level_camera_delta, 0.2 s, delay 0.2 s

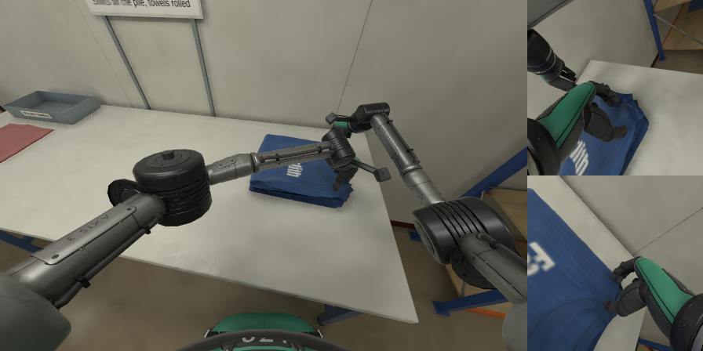R 276 456 571, 0 100 -1, -4 1 100, 44, tips 15 17 125, 23 76 126, 6 76 126, -10 40 66, -21 39 59. L 248 455 385, 1 100 0, -70 1 -71, 50, tips 15 -14 125, 24 -80 125, 6 -79 125, -10 -40 66, -21 -39 60. Base. Head 0 43. Camera 1343, 0 74 67, 100 0 0

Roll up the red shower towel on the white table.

R505442494501500500499t500500500i500500500m500500499r500500499l500500500 L474443500500496500500t500500500i500501500m500500500r500500499l500500500 B500500500 E499500
